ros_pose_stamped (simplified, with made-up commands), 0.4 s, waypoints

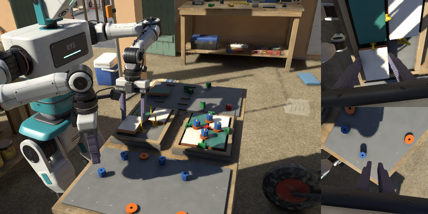R 477 -322 126, 0 0 -100, 60 -80 0, 18. L 409 5 64, 2 -18 -98, 99 14 -1, 74. Camera 969 -827 659, -40 78 -48, 90 44 -4
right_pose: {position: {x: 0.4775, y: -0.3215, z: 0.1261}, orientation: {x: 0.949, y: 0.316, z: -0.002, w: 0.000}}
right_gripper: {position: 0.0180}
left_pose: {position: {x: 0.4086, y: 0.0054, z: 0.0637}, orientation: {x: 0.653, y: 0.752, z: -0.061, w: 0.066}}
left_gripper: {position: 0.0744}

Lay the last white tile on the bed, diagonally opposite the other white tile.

right_pose: {position: {x: 0.4772, y: -0.3216, z: 0.1264}, orientation: {x: 0.949, y: 0.316, z: -0.002, w: 0.000}}
left_pose: {position: {x: 0.4105, y: 0.0088, z: 0.0492}, orientation: {x: 0.653, y: 0.752, z: -0.062, w: 0.067}}
left_gripper: {position: 0.0644}
